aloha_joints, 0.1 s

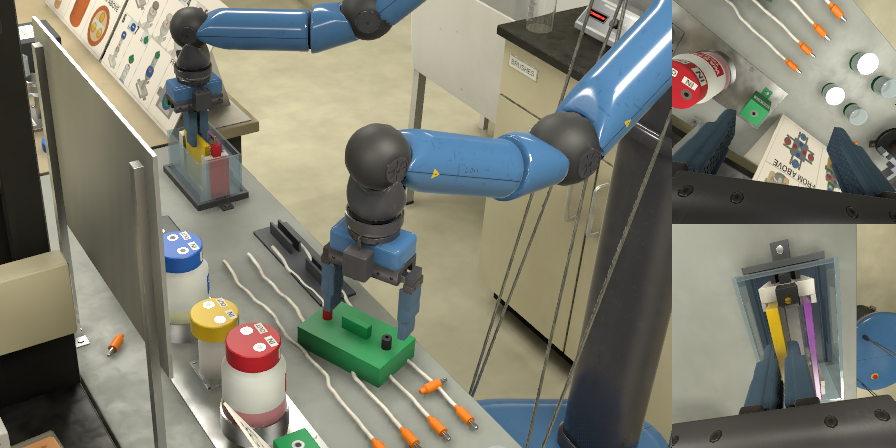R joints 34 39 49 0 -89 -123, 556 -536 109, 0 1 -100, -100 2 0, 9. L joints 4 47 64 0 -111 25, 678 252 270, 0 0 -100, -47 88 0, 94. Torso joints 830. Base. Camera 1275 1120 1085, -45 -71 -55, -86 52 3
[0.061, 0.817, 1.124, 0.001, -1.941, 0.433, 1.00, 0.594, 0.686, 0.860, 0.004, -1.550, -2.145, 0.10, 0.830, 0.000, 0.000, 0.000]

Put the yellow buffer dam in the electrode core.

[0.061, 0.818, 1.122, 0.001, -1.940, 0.433, 1.00, 0.594, 0.688, 0.852, 0.006, -1.547, -2.146, 0.21, 0.830, 0.000, 0.000, 0.000]
